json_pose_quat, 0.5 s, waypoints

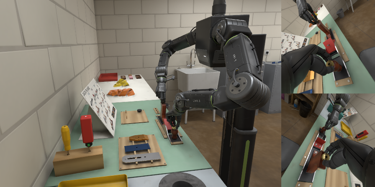R 319 -120 988, -1 -2 -100, 14 99 -2, 18, tips 10 23 104, 20 55 105, 5 54 105, -9 35 47, -18 35 43. L 279 122 927, 0 1 -100, -39 92 1, 18, tips 12 -24 104, 19 -53 105, 5 -56 105, -8 -35 48, -18 -34 43. Base. Camera 421 1017 1357, 4 -96 -27, -100 -3 -3
{"right": {"position": [0.319, -0.120, 0.988], "rotation": [0.006, -0.068, -0.998, 0.012], "gripper": 0.018, "thumb": [0.010, 0.023, 0.104], "index": [0.020, 0.055, 0.105], "middle": [0.005, 0.054, 0.105], "ring": [-0.009, 0.035, 0.047], "little": [-0.018, 0.035, 0.043]}, "left": {"position": [0.279, 0.122, 0.927], "rotation": [0.002, -0.201, 0.980, 0.003], "gripper": 0.018, "thumb": [0.012, -0.024, 0.104], "index": [0.019, -0.053, 0.105], "middle": [0.005, -0.056, 0.105], "ring": [-0.008, -0.035, 0.048], "little": [-0.018, -0.034, 0.043]}, "base": [0.000, 0.000, 0.000]}

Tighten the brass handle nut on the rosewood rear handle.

{"right": {"position": [0.319, -0.119, 0.989], "rotation": [-0.001, -0.592, -0.806, 0.002], "gripper": 0.004, "thumb": [0.015, 0.036, 0.101], "index": [0.019, 0.051, 0.104], "middle": [0.005, 0.048, 0.103], "little": [-0.018, 0.035, 0.042]}, "left": {"position": [0.282, 0.124, 0.928], "rotation": [0.001, 0.323, 0.946, 0.001], "gripper": 0.004, "thumb": [0.012, -0.036, 0.100], "index": [0.019, -0.051, 0.104], "middle": [0.005, -0.050, 0.103], "ring": [-0.008, -0.036, 0.047]}}
